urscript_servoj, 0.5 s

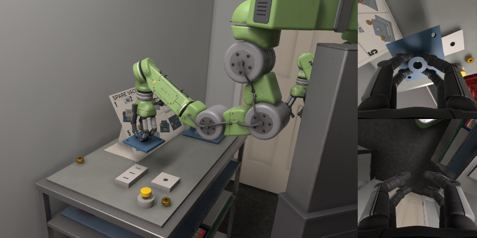R joints 20 -17 95 34 58 -145 -32, 475 -343 173, 0 0 -100, 34 94 0, 26, tips 19 -21 147, 18 21 146, -18 21 147, -18 -21 146. L joints 37 -26 85 60 68 -157 50, 389 429 166, 4 2 -100, -94 -34 -5, 14, tips 19 15 146, 18 -15 146, -18 -15 146, -18 15 146. Torso joints 763. Base. Camera -638 645 644, 88 -31 -36, -31 -95 5
servoj([0.3545, -0.3012, 1.6493, 0.5999, 1.0111, -2.5380, -0.5610]) # right
rq_move(203) # right
set_thumb([0.019, -0.021, 0.147]) # right
set_index([0.018, 0.021, 0.146]) # right
set_middle([-0.018, 0.021, 0.147]) # right
set_ring([-0.018, -0.021, 0.146]) # right
servoj([0.6540, -0.4601, 1.4891, 1.0453, 1.1950, -2.7364, 0.8795]) # left
rq_move(227) # left
set_thumb([0.019, 0.015, 0.146]) # left
set_index([0.018, -0.015, 0.146]) # left
set_middle([-0.018, -0.015, 0.146]) # left
set_ring([-0.018, 0.015, 0.146]) # left
set_torso([0.763])
set_base([0.000, 0.000, 0.0000])

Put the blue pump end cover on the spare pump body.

servoj([0.3556, -0.2976, 1.6213, 0.6326, 1.0255, -2.5545, -0.5488]) # right
rq_move(202) # right
set_index([0.018, 0.021, 0.147]) # right
set_ring([-0.018, -0.021, 0.147]) # right
servoj([0.3043, -0.4630, 1.5550, 1.0241, 1.3329, -2.8885, 0.5433]) # left
rq_move(255) # left
set_thumb([0.018, 0.002, 0.140]) # left
set_index([0.018, 0.006, 0.137]) # left
set_middle([-0.018, 0.005, 0.137]) # left
set_ring([-0.018, -0.005, 0.137]) # left
set_torso([0.765])
